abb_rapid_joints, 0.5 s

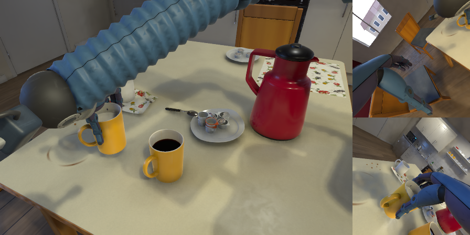R joints 118 10 -124 76 74 -101 129, 901 -112 125, 11 -30 -95, 32 -89 31, 83, tips 15 -2 144, 23 96 142, 6 97 142, -11 92 137. L joints 78 45 -47 111 54 -98 48, 762 248 235, 0 0 -100, -100 0 0, 116, tips 15 27 139, 23 -111 142, 6 -111 142, -10 -112 137. Torso joints 232. Camera 526 226 480, 37 -72 -59, -90 -44 -2
T_ROB_R: MoveAbsJ [118.1,10.4,-124.4,76.2,73.9,-101.5,129.4], vmax, fine, tool0;
T_ROB_R: g_MoveTo 83.2;
T_ROB_R: Set_thumb [14.9,-1.7,144.4];
T_ROB_R: Set_index [23.2,96.0,142.3];
T_ROB_R: Set_middle [5.6,97.0,142.3];
T_ROB_R: Set_ring [-10.9,92.4,137.4];
T_ROB_L: MoveAbsJ [78.2,45.2,-47.5,111.1,53.7,-98.0,48.2], vmax, fine, tool0;
T_ROB_L: g_MoveTo 116.2;
T_ROB_L: Set_thumb [15.2,26.8,138.8];
T_ROB_L: Set_index [23.0,-110.9,142.2];
T_ROB_L: Set_middle [6.0,-110.8,142.1];
T_ROB_L: Set_ring [-10.5,-111.5,137.5];
Set_torso [232.1];

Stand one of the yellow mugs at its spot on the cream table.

T_ROB_R: MoveAbsJ [115.3,5.1,-123.4,74.3,75.2,-103.5,132.9], vmax, fine, tool0;
T_ROB_R: g_MoveTo 68.6;
T_ROB_R: Set_thumb [16.9,33.3,146.4];
T_ROB_R: Set_index [21.8,72.0,141.2];
T_ROB_R: Set_middle [5.8,83.2,140.8];
T_ROB_R: Set_ring [-10.0,86.4,136.8];
T_ROB_L: MoveAbsJ [77.7,45.3,-47.7,111.1,53.5,-97.7,48.4], vmax, fine, tool0;
Set_torso [235.7];
